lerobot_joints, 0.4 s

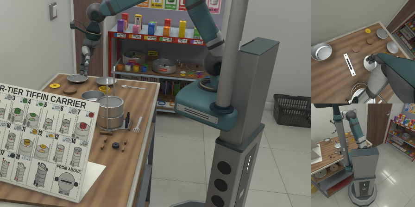R joints -35 22 95 53 78, 481 343 1126, -33 49 -81, 67 -49 -57, 96, tips 15 -28 114, 21 122 114, 4 122 115. Torso joints 701. Base. Camera -460 1215 1620, 50 -74 -45, -81 -58 6
{"j1.pos": -35.4, "j2.pos": 22.2, "j3.pos": 94.8, "j4.pos": 53.4, "j5.pos": 78.2, "grip.pos": 100, "thumb_x.pos": 14.8, "thumb_y.pos": -28.4, "thumb_z.pos": 113.6, "index_x.pos": 21.1, "index_y.pos": 121.7, "index_z.pos": 113.9, "middle_x.pos": 4.2, "middle_y.pos": 122.0, "middle_z.pos": 115.4, "t1.pos": 700.6, "forward.pos": 0.0, "left.pos": 0.0, "turn_left.pos": 0.0}

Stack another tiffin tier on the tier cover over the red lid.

{"j1.pos": -38.3, "j2.pos": 36.9, "j3.pos": 79.6, "j4.pos": 43.7, "j5.pos": 46.0, "grip.pos": 100, "thumb_x.pos": 15.0, "thumb_y.pos": -28.6, "thumb_z.pos": 113.5, "index_x.pos": 21.1, "index_y.pos": 121.8, "index_z.pos": 113.9, "middle_x.pos": 4.2, "middle_y.pos": 122.1, "middle_z.pos": 115.3, "t1.pos": 700.6, "forward.pos": 0.1, "left.pos": 0.0, "turn_left.pos": 0.0}
